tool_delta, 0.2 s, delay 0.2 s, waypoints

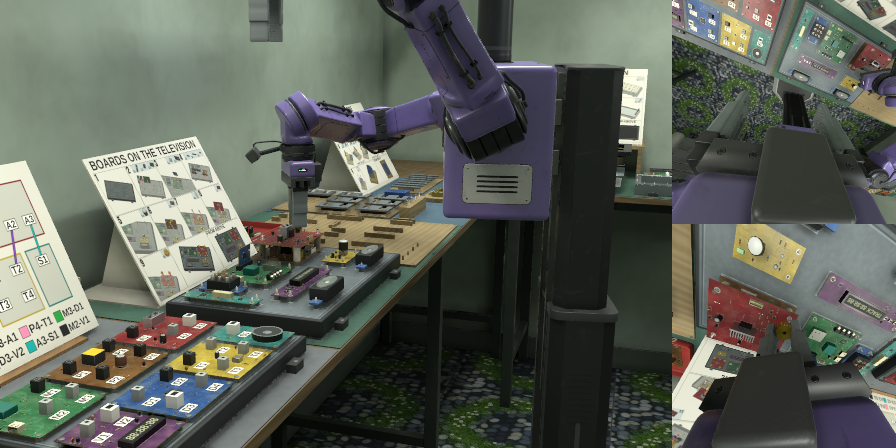R -74 348 1664, 0 100 0, 25 0 -97, 21. L -107 -12 1341, 0 100 0, 13 0 99, 94. Base. Camera 1275, 0 21 98, 100 -1 0

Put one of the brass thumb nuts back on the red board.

R496508509500499485479 L499501501 B500500500
